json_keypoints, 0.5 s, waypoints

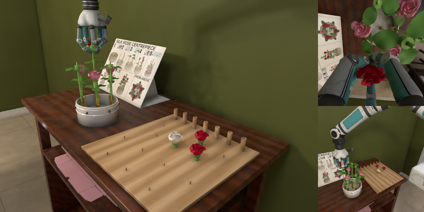R 578 406 266, 0 0 -100, -70 72 0, 10, tips 0 -11 144, 9 -10 144, 10 13 141, -7 9 145, -9 -3 144. Base. Camera 135 -471 418, 63 69 -37, 75 -66 3
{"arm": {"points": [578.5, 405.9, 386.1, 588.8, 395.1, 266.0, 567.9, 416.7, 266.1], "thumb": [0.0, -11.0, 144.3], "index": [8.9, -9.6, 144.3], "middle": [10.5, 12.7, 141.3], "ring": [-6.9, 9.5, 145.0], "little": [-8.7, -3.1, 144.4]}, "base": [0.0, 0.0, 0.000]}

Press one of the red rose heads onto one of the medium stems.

{"arm": {"points": [577.5, 403.2, 363.4, 584.2, 395.9, 243.4, 570.3, 410.3, 243.4], "thumb": [-1.0, 5.7, 133.3], "index": [-15.1, 6.5, 123.3], "middle": [1.4, 1.7, 132.3], "ring": [7.1, -20.5, 119.0], "little": [19.3, 2.9, 121.5]}, "base": [0.0, -0.2, -0.001]}
